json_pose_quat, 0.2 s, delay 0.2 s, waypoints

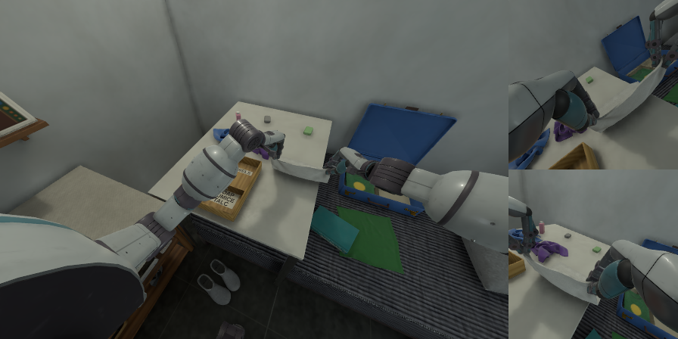R 718 -85 164, 15 38 -92, 96 18 23, 0, tips 21 49 154, 31 65 156, 6 62 153. L 718 140 163, 19 -14 -97, -94 25 -22, 0, tips 15 -50 153, 27 -58 153, 6 -65 156. Base. Head 22 49. Camera 173 29 689, 61 25 -75, 37 -93 0
{"right": {"position": [0.718, -0.085, 0.164], "rotation": [0.061, -0.607, -0.767, -0.197], "gripper": 0.000, "thumb": [0.021, 0.049, 0.154], "index": [0.031, 0.065, 0.156], "middle": [0.006, 0.062, 0.153]}, "left": {"position": [0.718, 0.140, 0.163], "rotation": [0.034, -0.604, 0.788, -0.114], "gripper": 0.000, "thumb": [0.015, -0.050, 0.153], "index": [0.027, -0.058, 0.153], "middle": [0.006, -0.065, 0.156]}, "base": [0.000, 0.000, 0.000], "head": [0.383, 0.849]}

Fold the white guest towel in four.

{"right": {"position": [0.686, -0.085, 0.140], "rotation": [0.064, -0.610, -0.767, -0.188], "thumb": [0.025, 0.080, 0.140], "index": [0.028, 0.042, 0.146], "middle": [0.007, 0.055, 0.150]}, "left": {"position": [0.685, 0.142, 0.139], "rotation": [0.026, -0.601, 0.791, -0.108], "thumb": [0.025, -0.079, 0.141], "index": [0.028, -0.044, 0.146], "middle": [0.007, -0.052, 0.149]}, "base": [-0.001, 0.000, 0.000], "head": [0.398, 0.835]}
